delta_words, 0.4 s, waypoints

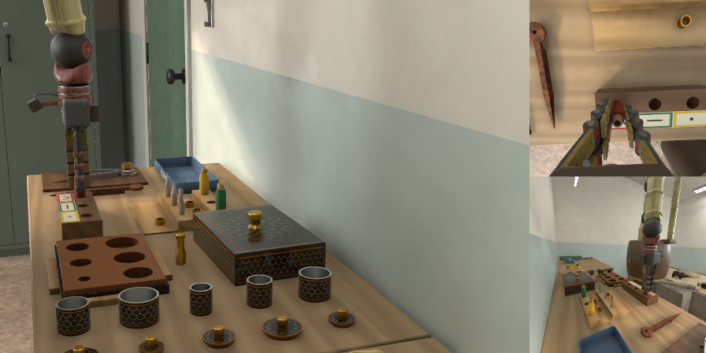R -393 372 1420, 0 100 0, 33 0 -94, 19. Camera 449, 0 25 97, 100 -1 0

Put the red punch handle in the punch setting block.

R right 1 down 16 away 2 close 19
